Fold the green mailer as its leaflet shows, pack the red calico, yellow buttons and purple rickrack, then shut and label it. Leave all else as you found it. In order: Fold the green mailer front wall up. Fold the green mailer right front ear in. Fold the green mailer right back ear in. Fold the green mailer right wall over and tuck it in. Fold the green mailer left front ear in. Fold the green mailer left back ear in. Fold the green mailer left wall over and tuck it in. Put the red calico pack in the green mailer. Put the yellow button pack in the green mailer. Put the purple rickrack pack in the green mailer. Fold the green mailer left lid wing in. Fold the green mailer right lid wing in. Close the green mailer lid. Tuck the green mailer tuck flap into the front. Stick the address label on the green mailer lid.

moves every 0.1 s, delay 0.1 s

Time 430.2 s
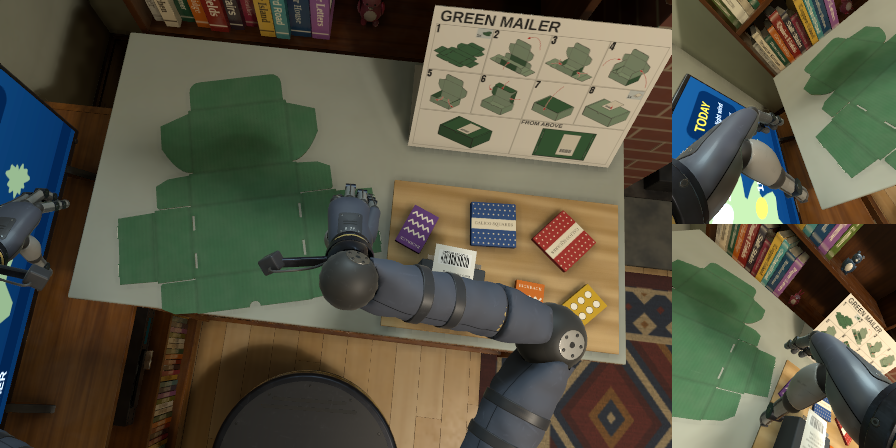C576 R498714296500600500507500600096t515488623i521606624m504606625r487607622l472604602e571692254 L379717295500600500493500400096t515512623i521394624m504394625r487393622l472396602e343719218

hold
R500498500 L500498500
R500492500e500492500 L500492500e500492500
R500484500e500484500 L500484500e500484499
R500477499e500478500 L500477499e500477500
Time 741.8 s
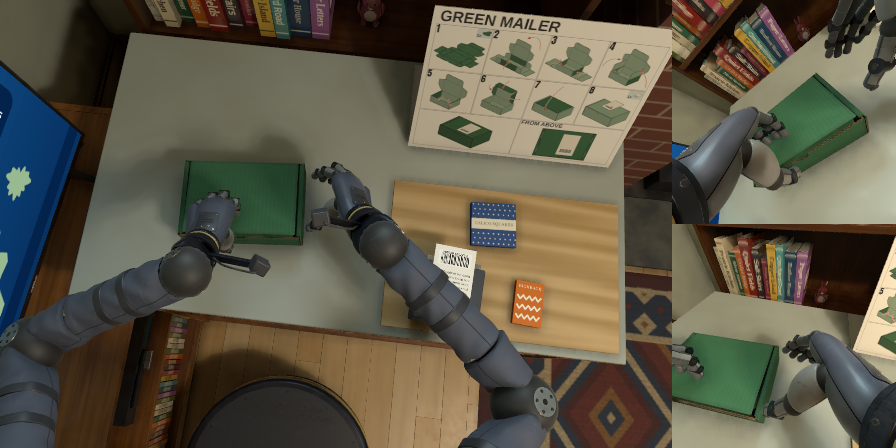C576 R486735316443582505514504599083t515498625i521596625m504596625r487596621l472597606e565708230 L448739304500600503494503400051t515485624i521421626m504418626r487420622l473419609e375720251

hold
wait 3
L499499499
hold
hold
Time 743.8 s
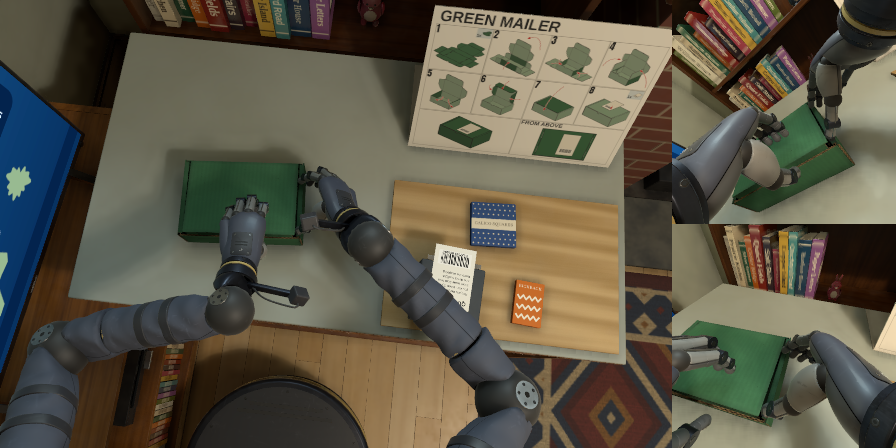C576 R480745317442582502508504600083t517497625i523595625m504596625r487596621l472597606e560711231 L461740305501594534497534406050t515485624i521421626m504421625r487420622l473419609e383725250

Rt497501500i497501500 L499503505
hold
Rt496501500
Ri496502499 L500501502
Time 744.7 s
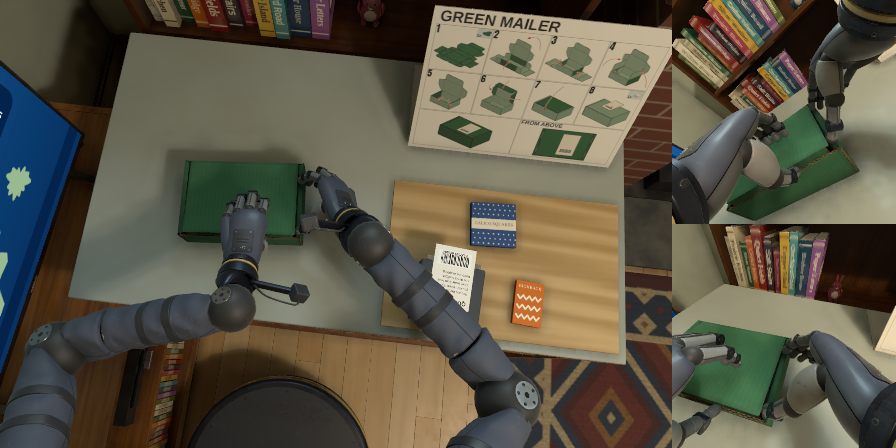C576 R480745317442582502508503600084t516497624i521596625m504596625r487596621l472597606e560712231 L461742308501593538497538407050t515485624i521421626m504421625r487420622l473419609e382725250

L500499505
L500498504
L500497503
L500496503t500497500
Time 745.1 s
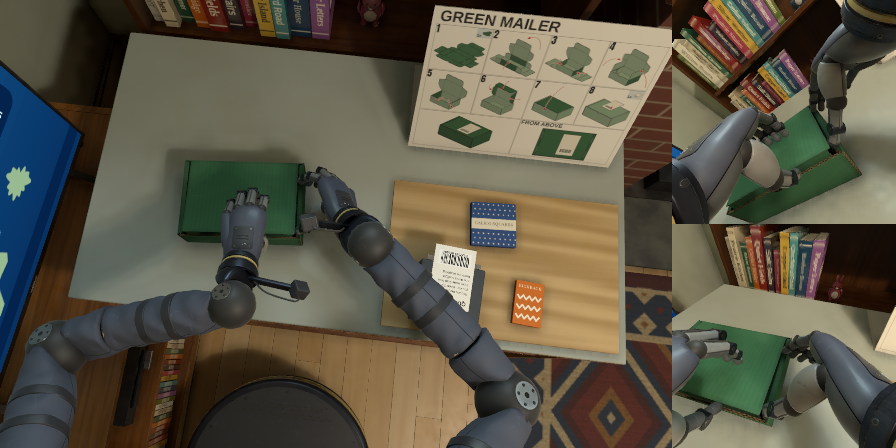C576 R480745317442581502508503600083t516498624i521596626m504596625r487596621l472597606e560712231 L461741309501593537497537407052t515488624i521421626m504421625r487420622l473419609e383725250

Rt495502500 L500494503
L500493504t500496500
L500493504
L500494504t500496500
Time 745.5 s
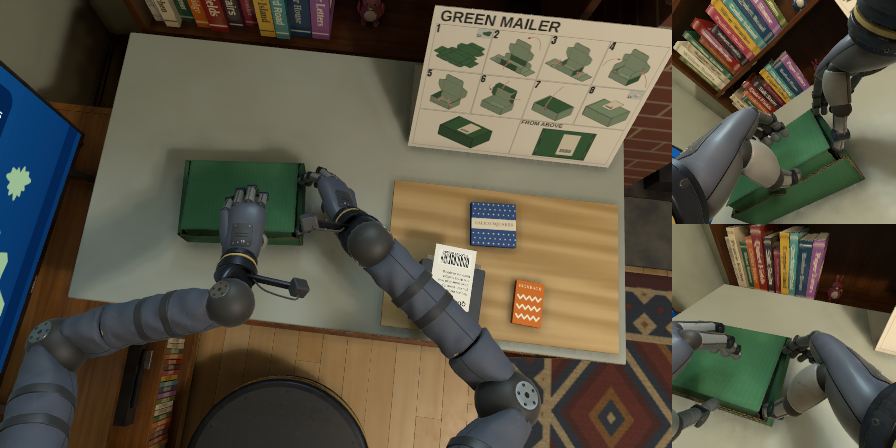C576 R480745317442581502508503600083t515498624i521596626m504596625r487596621l472597606e560712231 L461738309501593537497538407052t515488624i521421626m504421625r487420622l473419609e383724251

L500497503t500495500
hold
hold
L500498503502500500500
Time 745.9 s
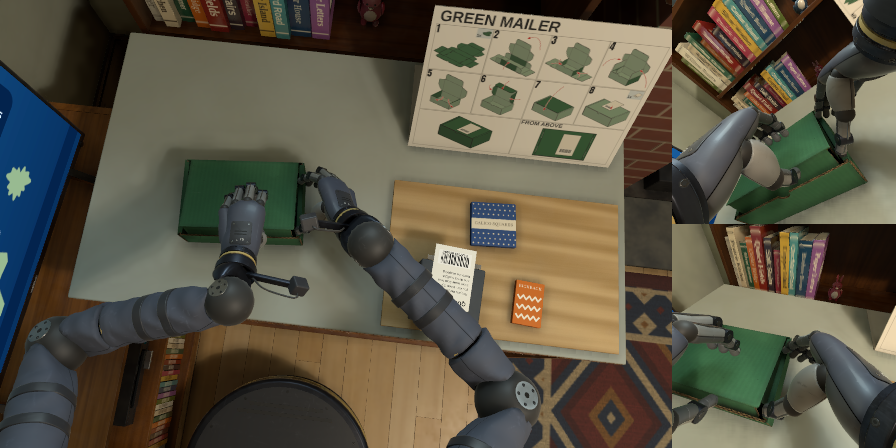C576 R480745317442581502508503600083t515498624i521596626m504596625r487596621l472597606e560712231 L461736309501593538497538407051t515487625i521421626m504421625r487420622l473419609e383723252

L499495503504500500500t500495499
Rt495502500 L498492504506500499500
L496490505506500499500
L495488505507500500500
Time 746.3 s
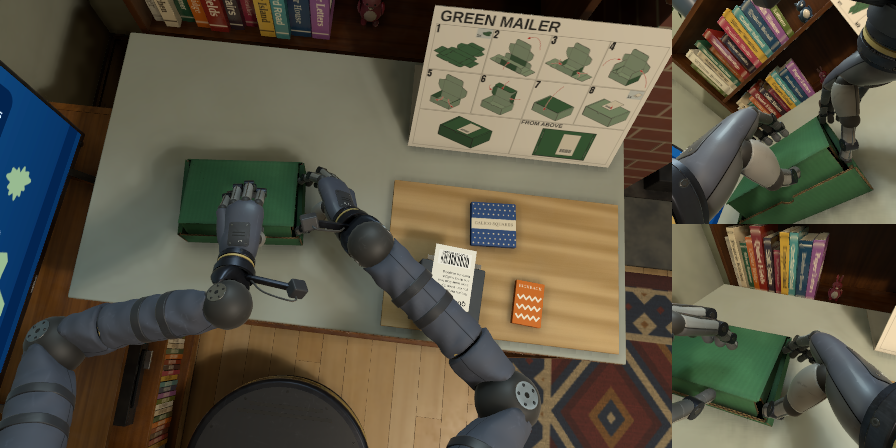C576 R480745317442581502508503600083t515498624i521596626m504596625r487596621l472597606e560712231 L461734310502591542497542409050t515486624i521421626m504421625r487420622l473419609e383723251

Rt494501500 L494487504507500500500e493495502
L494487502506500500500t499497500e493494503
L495487501505500500500
Ri498502499 L495488499504500500500t498499500
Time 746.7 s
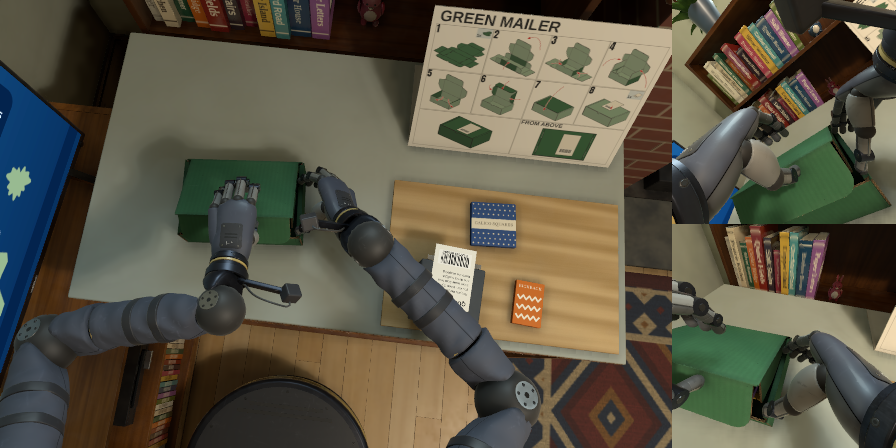C576 R480745317442581502508504600083t515498625i521596626m504596625r487596621l472597606e560712231 L459727310502586551497552414048t516484624i521421626m504421625r487420622l473419609e380721252

L495488496503500500500
L495487493t499501500
Rt494502499 L495487491t500503500
L495488489
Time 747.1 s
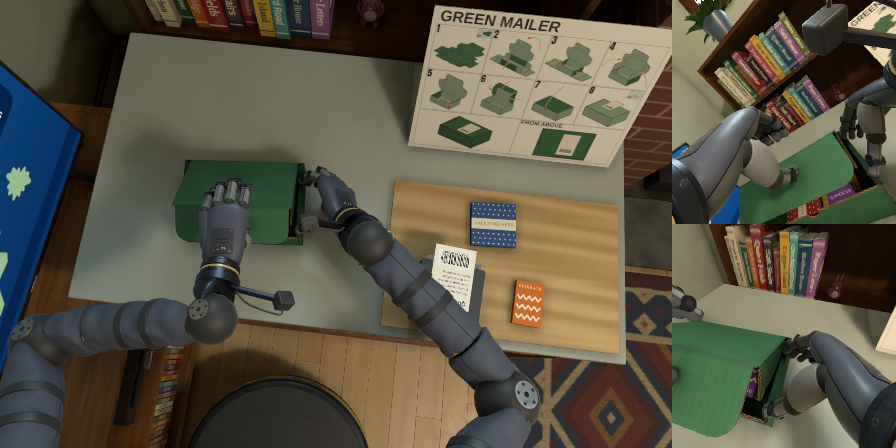C576 R480745317442581501508504600083t515498625i521596625m504596625r487596621l472597606e560712232 L457720308502584555497555416047t514483624i521421626m504421625r487420622l473419609e378720252

L495490489
L497494494
L499499499
hold
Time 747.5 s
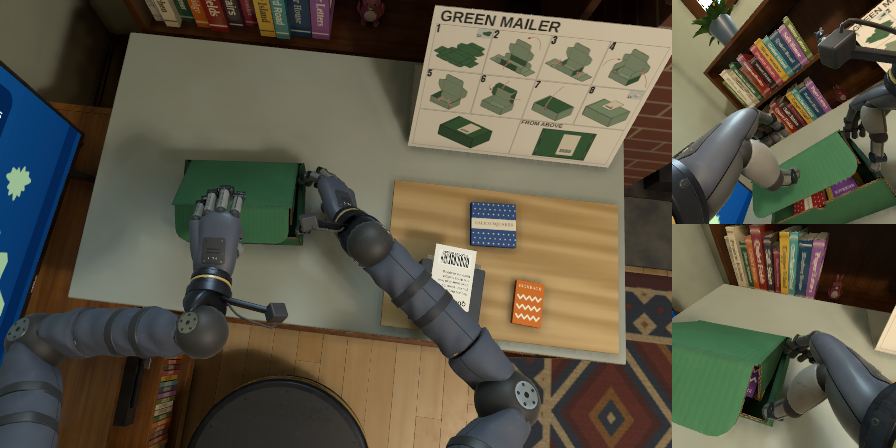C576 R480745317442581502508504600083t515497624i521596625m504596625r487596621l472597606e560712231 L455717304502584555497555416050t515485624i521421626m504421625r487420622l473419609e377719253

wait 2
Rt494502500i498501500
L501501503
L501502504
hold
Rt494502501
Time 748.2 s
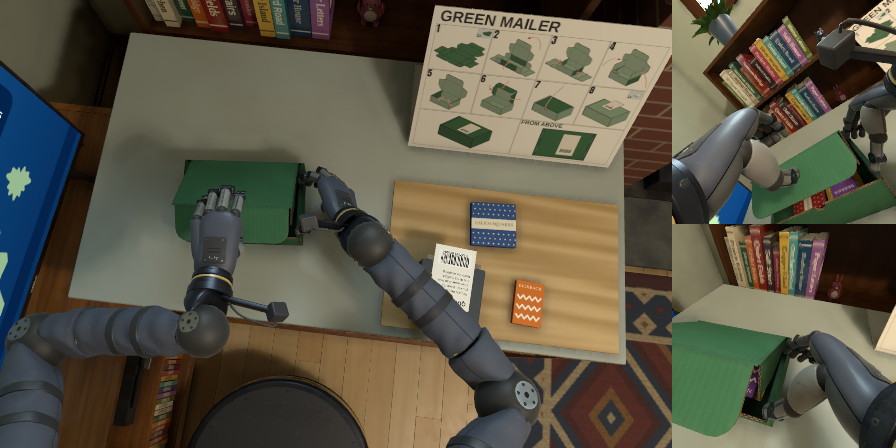C576 R480745317442581502508503600083t515497624i521596625m504596625r487596621l472597606e560712231 L455717304502584555497555416050t515485624i521421626m504421625r487420622l473419609e378719253

Rt494503501
hold
L498502496501500500500
L493505484504500500500e490503493
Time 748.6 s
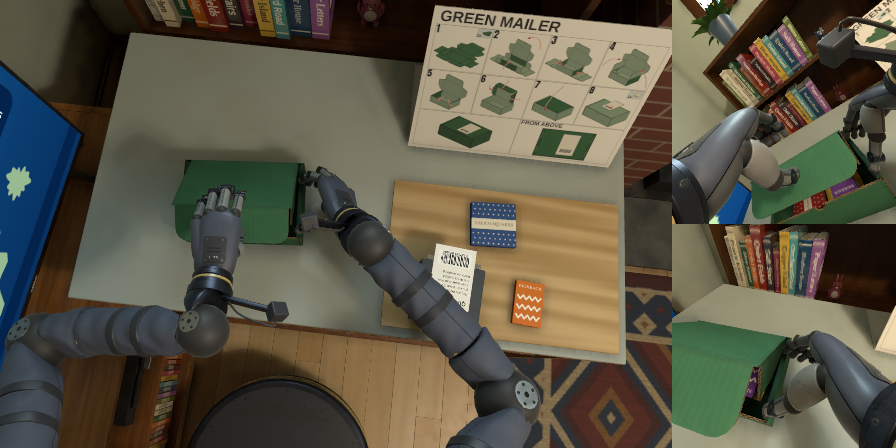C576 R480745317442581501508504600083t515498625i521596625m504596625r487596621l472597606e560712232 L455717304502584555497555416050t515485624i521421626m504421625r487420622l473419609e378719253

Rt494502499 L488509473507500500500e484507488
L485511466508500500500e482511483
L485514467510500500500e481512480
L486519474512500500500e480511478
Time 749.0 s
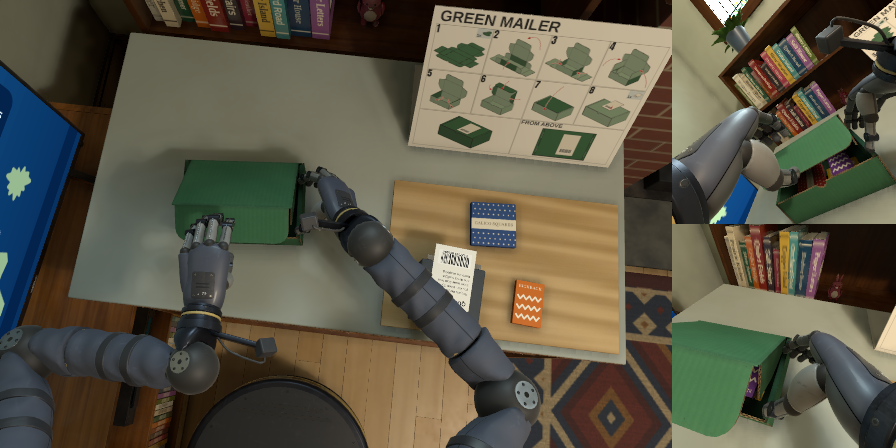C576 R480745317442581501508504600083t515498625i521596625m504596625r487596621l472597606e560712231 L451720294502578562497562422050t515485624i521421626m504421625r487420622l473419609e372722248

L488524483513499500500e480510478
L490526491514499499500e482509479
L491527496514500499500
L492527498514500500500
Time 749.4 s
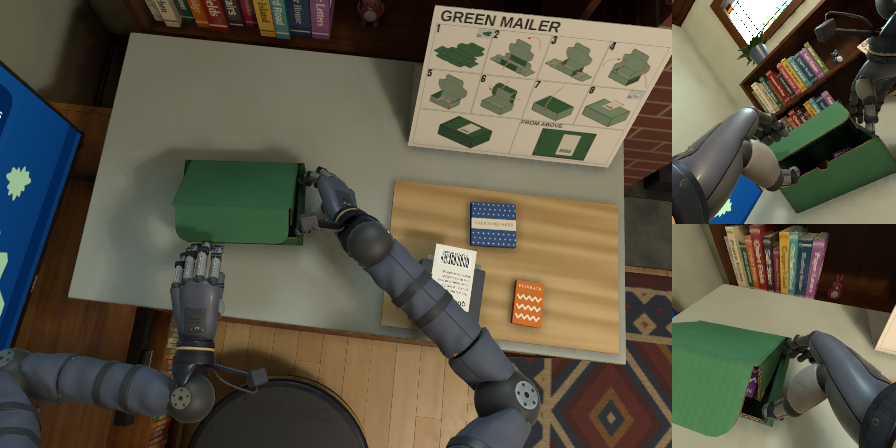C576 R480745317442581502508504600083t515497624i521596625m504596625r487596621l472597606e560712231 L445728285502565576499576435050t515485624i521421626m504421625r487420622l473419609e364727239

L494518500509500500500
hold
Rt494503500
R500501502500500500500
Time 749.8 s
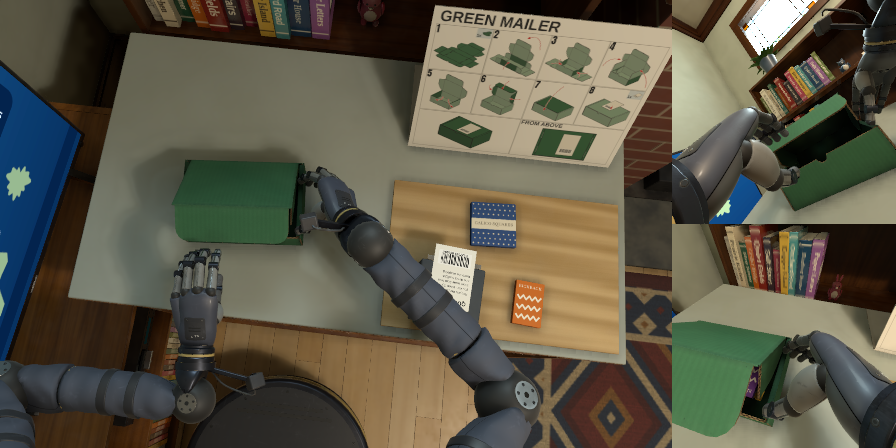C576 R480745317442581502508504600083t515497624i521596625m504596625r487596621l472597606e560712231 L443734285503554584499584446050t515485624i521421626m504421625r487420622l473419609e360729234

L500501502500500500500
hold
R500502499t502500500
R500502499t503499500i500501500
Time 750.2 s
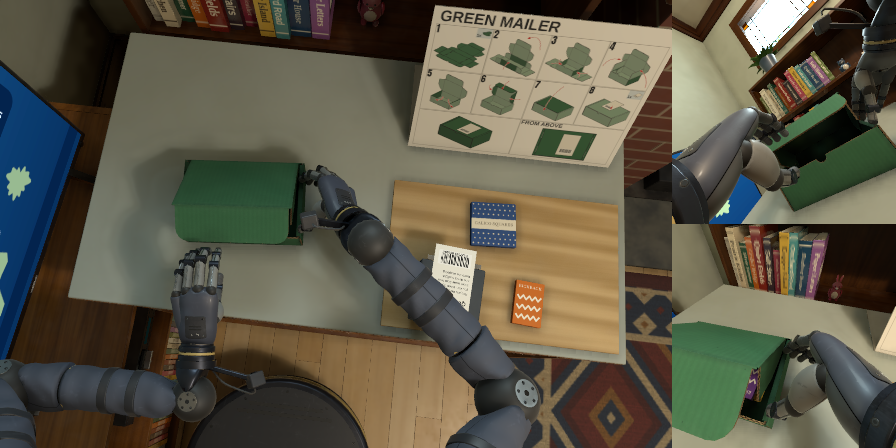C576 R480745317442581502508504600082t510499624i519597625m504596625r487596621l472597606e560712231 L443735285503554584499584446050t515485624i521421626m504421625r487420622l473419609e360729234

Rt504499500i501499500
R499506499t504498500i502499500 L499502499501500500500
R499511498499500499500 L499505497502500500500
R499513497t502499500 L497513501505500500500
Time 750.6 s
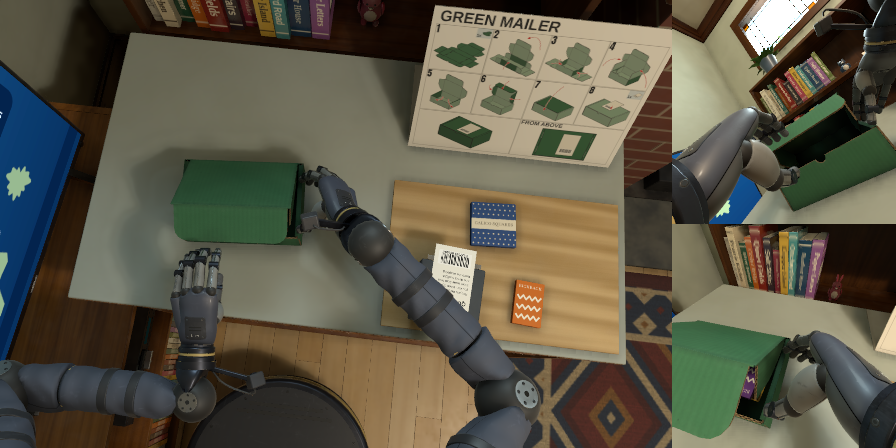C576 R480745317442581502508503600083t515498624i521597625m504596625r487596621l472597606e560712231 L443735285503553585499585447050t515485624i521421626m504421625r487420622l473419609e360729233

L496522507508500500500
Ri499498501 L497524515508500500500
Ri498498501 L499519520505501500500
Rt498498500i497497501 L500504523501500500500e502495509
